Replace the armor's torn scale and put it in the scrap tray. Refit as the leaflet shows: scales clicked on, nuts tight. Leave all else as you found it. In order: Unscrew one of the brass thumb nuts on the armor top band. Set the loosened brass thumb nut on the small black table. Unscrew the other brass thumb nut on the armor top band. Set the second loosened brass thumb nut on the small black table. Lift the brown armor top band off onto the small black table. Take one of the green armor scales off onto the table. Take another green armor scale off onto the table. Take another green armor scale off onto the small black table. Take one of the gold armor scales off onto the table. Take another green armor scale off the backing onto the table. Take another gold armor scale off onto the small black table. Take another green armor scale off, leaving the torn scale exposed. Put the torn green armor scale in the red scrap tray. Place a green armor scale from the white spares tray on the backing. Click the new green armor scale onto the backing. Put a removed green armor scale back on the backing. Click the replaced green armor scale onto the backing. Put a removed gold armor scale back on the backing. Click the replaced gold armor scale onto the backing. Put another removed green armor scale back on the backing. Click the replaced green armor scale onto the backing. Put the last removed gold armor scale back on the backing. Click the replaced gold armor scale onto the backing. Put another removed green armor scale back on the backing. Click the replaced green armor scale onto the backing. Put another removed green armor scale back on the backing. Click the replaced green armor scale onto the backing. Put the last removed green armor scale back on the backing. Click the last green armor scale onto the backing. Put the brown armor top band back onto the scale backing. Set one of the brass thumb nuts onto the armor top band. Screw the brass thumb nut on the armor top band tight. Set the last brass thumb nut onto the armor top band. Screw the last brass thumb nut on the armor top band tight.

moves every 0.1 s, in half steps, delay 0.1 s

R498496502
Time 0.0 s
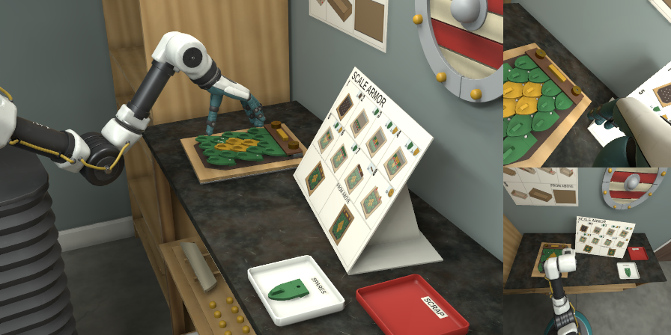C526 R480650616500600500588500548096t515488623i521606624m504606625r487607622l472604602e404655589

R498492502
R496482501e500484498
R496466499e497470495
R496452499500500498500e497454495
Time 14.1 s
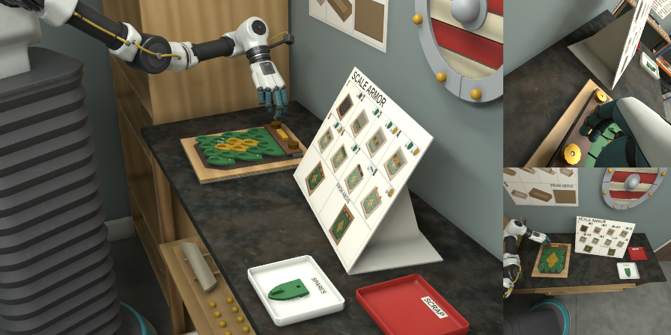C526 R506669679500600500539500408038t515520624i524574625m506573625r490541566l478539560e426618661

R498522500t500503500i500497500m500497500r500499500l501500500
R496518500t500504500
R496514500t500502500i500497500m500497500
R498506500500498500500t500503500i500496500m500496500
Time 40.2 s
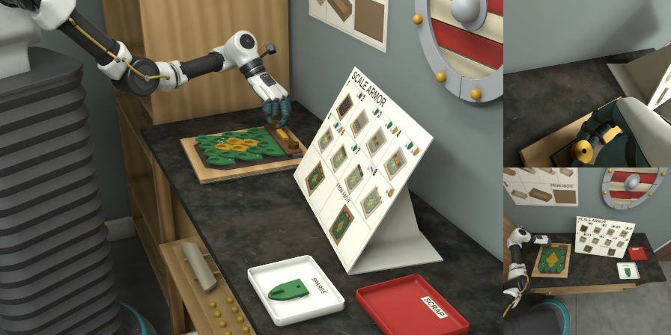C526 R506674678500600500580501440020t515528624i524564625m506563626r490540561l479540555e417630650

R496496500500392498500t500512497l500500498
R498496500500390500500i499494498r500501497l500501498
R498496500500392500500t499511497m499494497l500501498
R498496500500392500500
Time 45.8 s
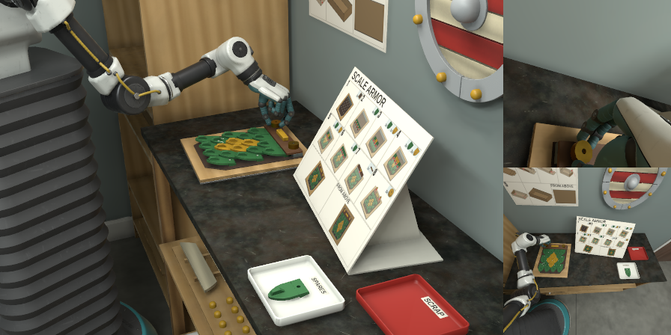C526 R506674678500600500600500492020t515528624i524564625m506563625r490541557l478541552e414637637

R498498500502396500500r499501499
R498496498502398500500
R498496498502398500500
R498496498500400500500
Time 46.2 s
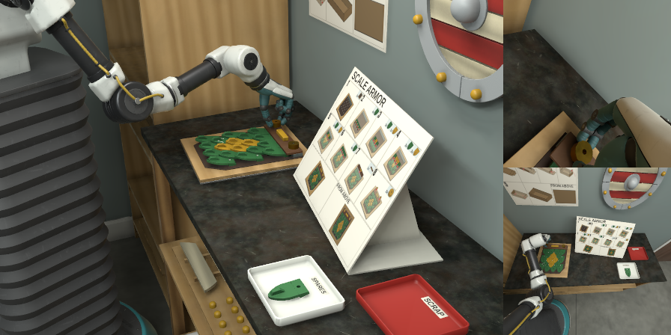C526 R506674679501600500580500560020t514528624i524563625m506563625r490542556l478542551e419635622

R498496498500402502500
R498494498502420502500
R498492498502456502500
hold
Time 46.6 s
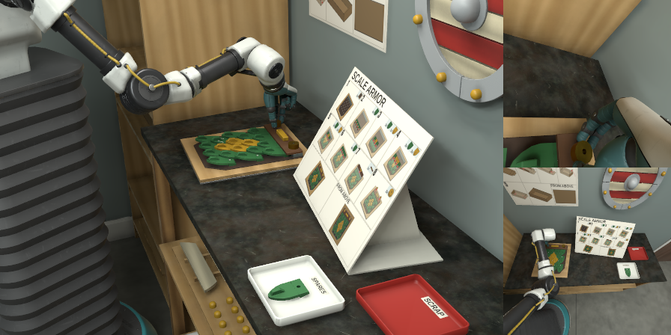C526 R506674679501600500522500597020t514528624i524563625m506563625r490542556l478542551e431626620

R496494498
R496494498500500500500
hold
hold
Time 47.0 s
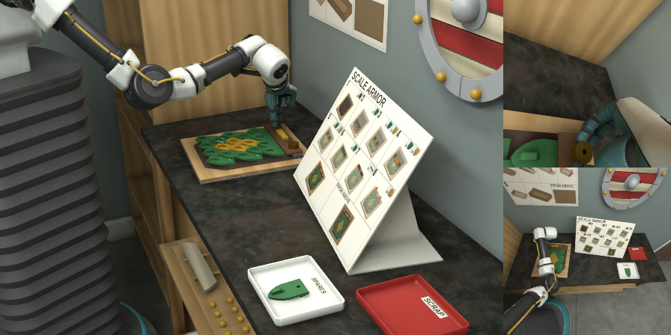C526 R506673678501600500520500598020t514528624i524563625m506563625r490542556l478542551e431626620

R498492500
R496486500
R496478500
R494476504500498498500
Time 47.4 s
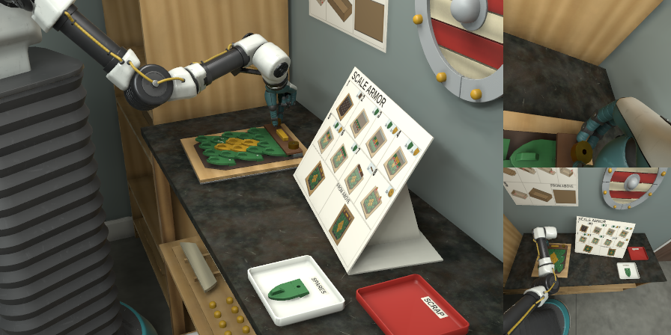C526 R506672678501600500520500598020t514528624i524563625m506563625r490542556l478542551e432626620

R482478526502486500500t502510498i500495499r500501500
R463486549500472500500
R449506571500460500500
R443530581498452500500
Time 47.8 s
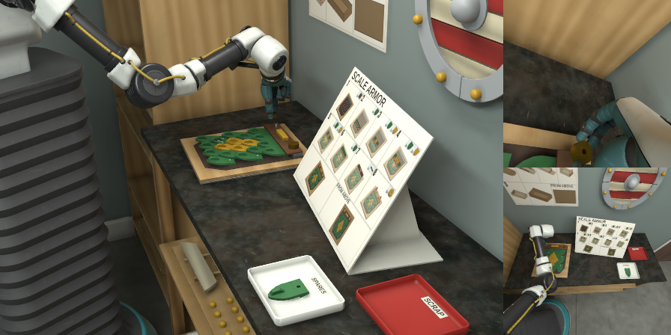C526 R500670687501600501503499600020t514528624i524563626m506563625r490543556l478542551e431626626

R443546581500452502500
R449548573500458500500
R461546549500470500500
R476536528500482500500t500507498i499496499m500496499
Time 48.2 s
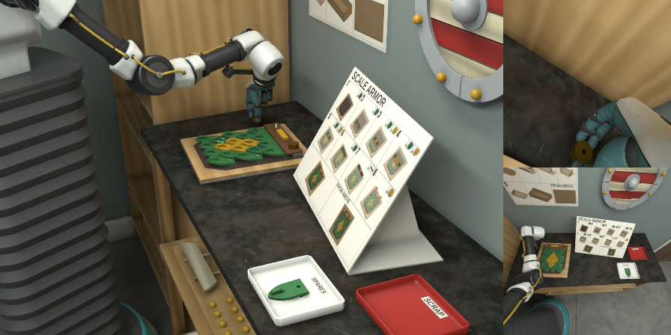C526 R491679701500600501476500597020t514528624i525563626m506563625r490543556l478542551e430625640

R490518508t500502500i500499500m500499500
Rt500499500i500501500m500501500
R498498500500500498500t500497500i500503500m500503500
Rt500495500i500505500m500505500
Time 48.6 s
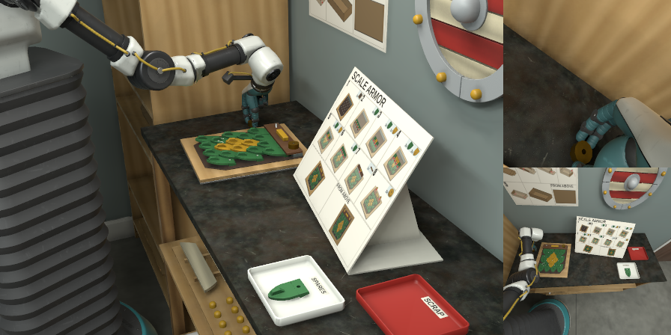C526 R490683702500600501471499596022t514527624i525564626m506564625r490543556l478542551e430623645

Rt500490500i500512500m500511500r500499502l500499501
Rt501489500i499513500m500509500r500498506l501498505
Rt501491500i499511499m500505500r500499504l500499504
R496498498t501494500i499507499m500501500r500499503l500499503
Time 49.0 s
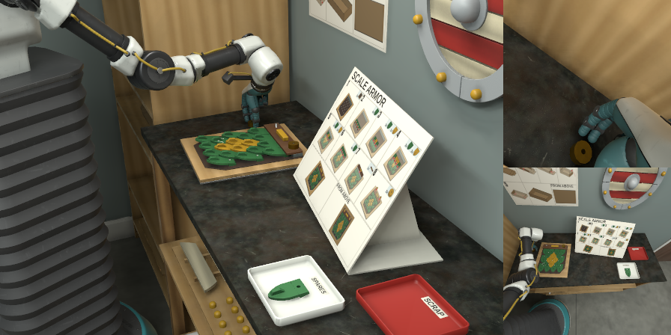C526 R490683703500600501471500596044t515516624i524577625m506574625r490541561l478540555e430623645

Ri499502500r500500502l500500502
Rt500504500m500499500r500499505l501499504
Rt500510499i500496500m500497499r500500503l501500503
Rt501515499i500494500m500495499r500500499l501500499
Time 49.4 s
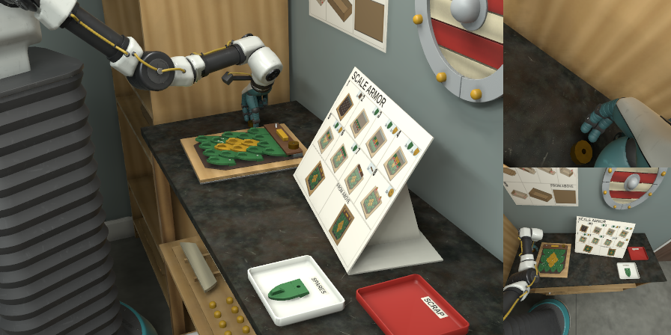C526 R490683702501600500471500596046t515515624i523579625m506574625r490540564l478539558e429624644

Rt501514498i500494499
Ri500495499m500497499r500500497
Rt500502500i500496500m500500499r500500497l501501498
Rt499490502i501501501m500505501r500500502l500500503
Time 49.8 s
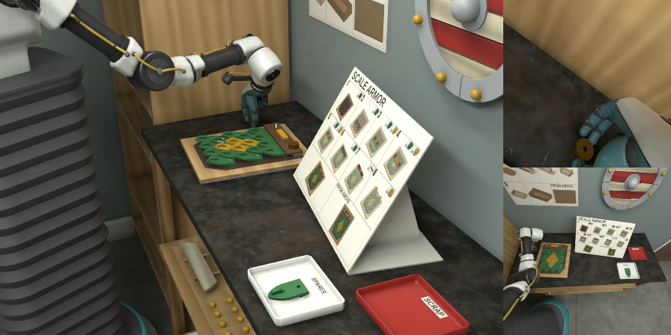C526 R489683702500600500471500596026t516530623i523572624m506569624r490541561l479540556e429624644

Rt499489502r500500502
Ri501503501
Rt499493500r500500502
R500488498500504500500r500500502
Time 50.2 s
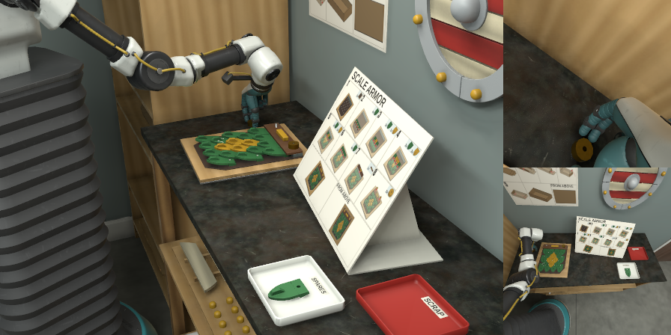C526 R489683702500600500471500596038t515521624i524574626m506574625r490541563l479539559e430624644

R502468492500512500500t500496500r500500502
R506454480500530500500t500500501
R511456464500554500500t500502500r500500501
R517466454500570500500
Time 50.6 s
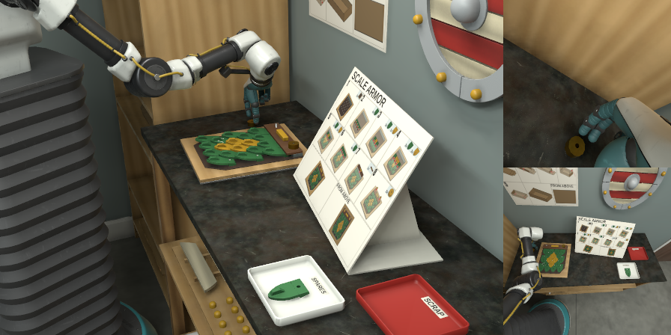C526 R491677699501600500491500600041t515518625i524574626m506574625r490540566l479539559e427628636

R519470452500576500500
R519472454500576500500
R519474452500576500500
R519478454500576500500
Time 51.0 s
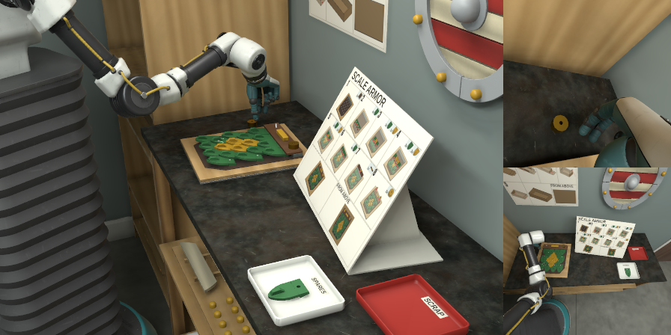C526 R495672690500600500537500593040t515519624i524574626m506574625r490540566l479539559e422633626

R521482452500576500500
R521484452500576500500
R521486452500576500500
R519490454498578500500
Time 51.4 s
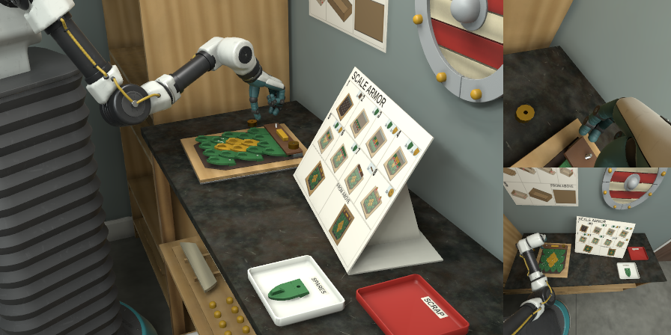C526 R500668679500600500583500555040t515519624i524574626m506574625r490540566l479539559e416637621

R519492454498578500500
R519492454498576500500
R521492452498576500500
R521492452498576500500
